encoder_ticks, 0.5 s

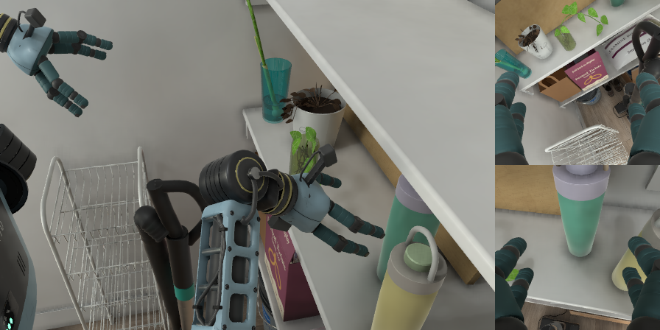R joints 72 8 -54 94 22 -90 140, 613 26 204, 82 14 -56, 16 -99 0, 101, tips 19 -59 131, 19 59 132, -19 59 132, -19 -58 132. L joints 114 127 -32 142 -50 92 -96, 233 342 323, 81 -6 -58, -35 -85 -40, 112, tips 19 66 131, 19 -66 131, -19 -66 131, -19 66 131. Torso joints 668. Camera 364 -421 675, 16 78 -61, 98 -20 0
2867,2134,1432,3113,2298,1019,3640,101,19,-59,131,19,59,132,-19,59,132,-19,-58,132,3347,3498,1680,3664,1476,3100,952,112,19,66,131,19,-66,131,-19,-66,131,-19,66,131,668

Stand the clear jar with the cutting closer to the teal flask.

2849,2157,1448,3212,2313,963,3642,101,19,-59,131,19,59,131,-19,59,132,-19,-58,132,3346,3498,1680,3664,1475,3100,953,112,19,66,131,19,-66,131,-19,-66,131,-19,66,131,668
